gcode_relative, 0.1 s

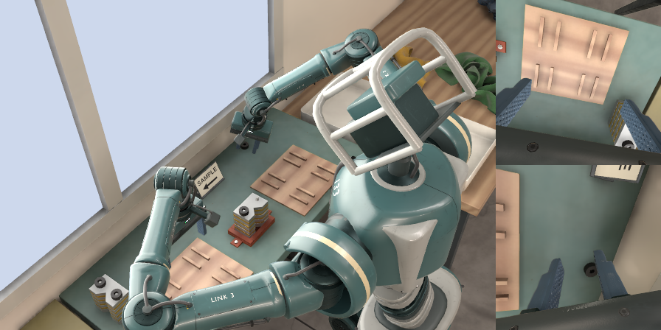R 563 -192 68, 27 -5 -96, 88 42 23, 38. L 397 242 177, 0 1 -100, 0 100 1, 110. Base. Camera -247 761 1220, 46 -54 -70, -79 -62 -4

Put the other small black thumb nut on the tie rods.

T1 G91 G1 X8.8 Y-11.2 Z-3.5 A-3.4 B0.0 C10.5 S38.1
